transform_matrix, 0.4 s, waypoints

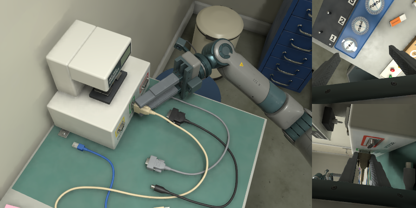R 349 -658 62, 94 35 -5, -5 -3 -100, 31. L 653 -52 162, 0 0 -100, 0 -100 0, 128. Camera 477 -270 707, -21 -50 -84, -94 32 5
right matrix: 0.346 -0.045 0.937 0.349 -0.938 -0.032 0.345 -0.658 0.015 -0.998 -0.054 0.062; gripper: 0.031
left matrix: 1.000 0.000 -0.002 0.653 0.000 -1.000 0.002 -0.052 -0.002 -0.002 -1.000 0.162; gripper: 0.128

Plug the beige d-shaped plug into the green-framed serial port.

right matrix: 0.345 -0.046 0.938 0.349 -0.939 -0.031 0.344 -0.658 0.014 -0.998 -0.054 0.062; gripper: 0.050
left matrix: 1.000 0.000 -0.001 0.652 0.000 -1.000 0.001 -0.052 -0.001 -0.001 -1.000 0.163
